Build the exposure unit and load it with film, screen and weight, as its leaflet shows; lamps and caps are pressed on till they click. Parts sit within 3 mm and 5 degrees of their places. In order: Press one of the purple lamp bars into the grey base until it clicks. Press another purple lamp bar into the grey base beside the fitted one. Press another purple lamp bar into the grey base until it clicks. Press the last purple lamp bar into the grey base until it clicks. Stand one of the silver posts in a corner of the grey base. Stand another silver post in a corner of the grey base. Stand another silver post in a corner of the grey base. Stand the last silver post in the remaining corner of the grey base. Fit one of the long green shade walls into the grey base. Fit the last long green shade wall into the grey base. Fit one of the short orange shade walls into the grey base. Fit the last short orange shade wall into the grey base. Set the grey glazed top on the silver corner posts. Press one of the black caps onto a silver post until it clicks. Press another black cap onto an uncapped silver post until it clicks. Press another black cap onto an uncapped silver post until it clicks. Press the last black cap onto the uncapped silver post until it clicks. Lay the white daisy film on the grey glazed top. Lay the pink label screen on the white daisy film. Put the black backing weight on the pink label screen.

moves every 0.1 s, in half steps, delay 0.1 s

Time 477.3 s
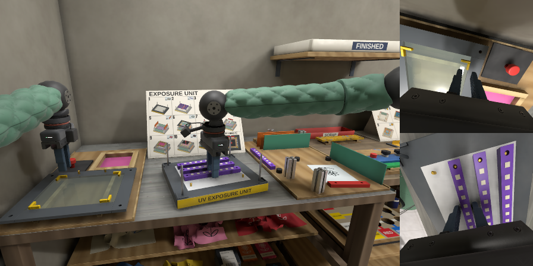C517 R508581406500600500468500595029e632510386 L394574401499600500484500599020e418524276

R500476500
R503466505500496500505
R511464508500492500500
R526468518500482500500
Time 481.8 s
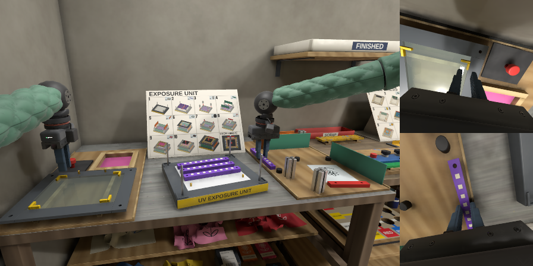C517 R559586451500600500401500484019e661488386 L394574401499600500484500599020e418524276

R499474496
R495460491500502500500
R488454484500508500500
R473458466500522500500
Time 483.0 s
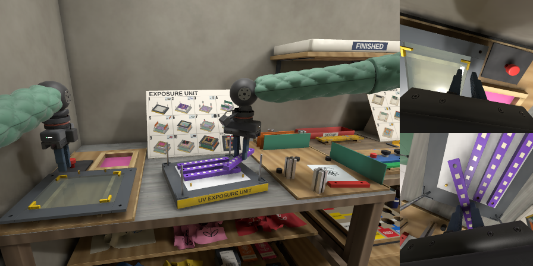C517 R527572414500600501429500570019e650497388 L394574401499600500484500599020e418524276

R420486408500566500500
R432492424498556502500
R452502443498544502500e450536497
R473514466500528500500
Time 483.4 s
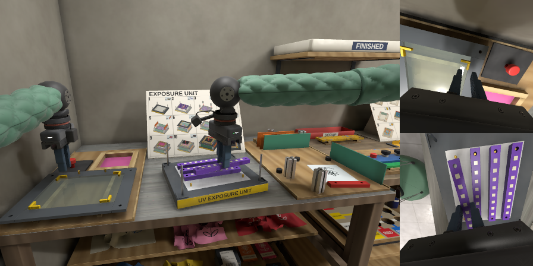C517 R514571399500600500460500592019e641505387 L394574401499600500484500599020e418524276

R488524482
R495522491
R499508496
hold
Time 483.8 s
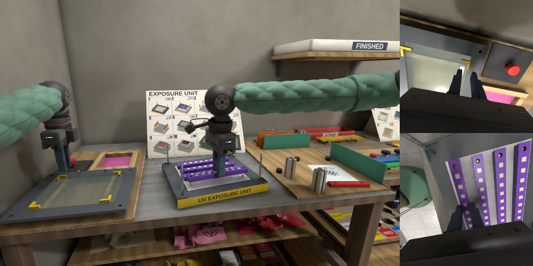C517 R511576396500600500468500595019e637509386 L394574401499600500484500599020e418524276

hold
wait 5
R500502498
R500506498
R500512498
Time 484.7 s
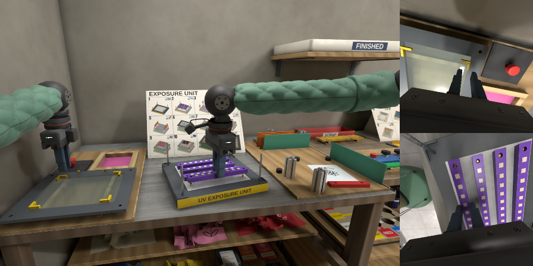C517 R511577396500600500468500595019e637509386 L394574401499600500484500599020e418524276

R498514498
R498510498
hold
hold
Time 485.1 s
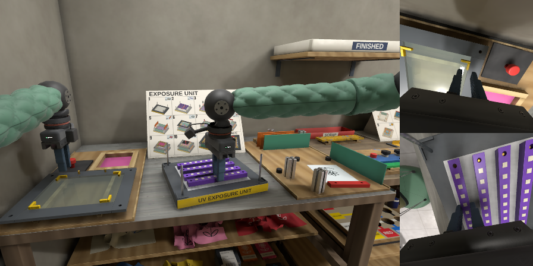C517 R511579396500600500468500595019e637510385 L394574401499600500484500599020e418524276

hold
R500504498
R500512498
R500516498
R500522498
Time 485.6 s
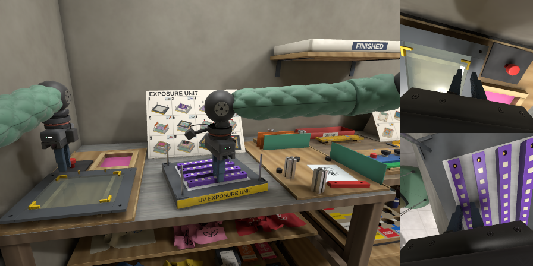C517 R511580396500600500468500595019e636511385 L394574401499600500484500599020e418524276

R500522498
R500520498
R500508498
R500496498
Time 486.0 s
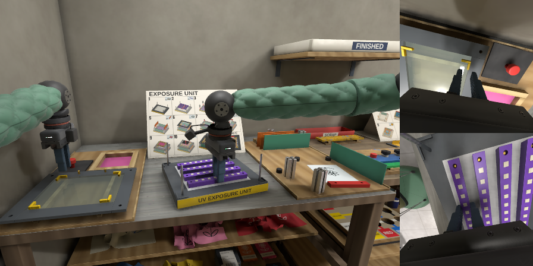C517 R511580396500600500468500595019e636511385 L394574401499600500484500599020e419524277

R500494498
hold
hold
hold
